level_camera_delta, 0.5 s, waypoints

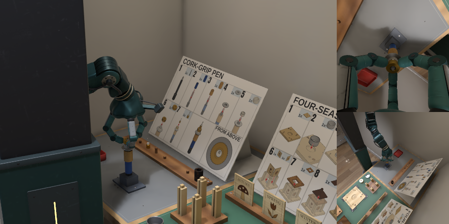R -114 653 1352, -1 100 0, -67 -1 -74, 23, tips 0 -20 136, 17 10 136, -17 10 136. Base. Camera 1584, 0 38 93, 100 0 0

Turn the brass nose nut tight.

R500500500499510499504t500497500i502501500m497501500 B500500500
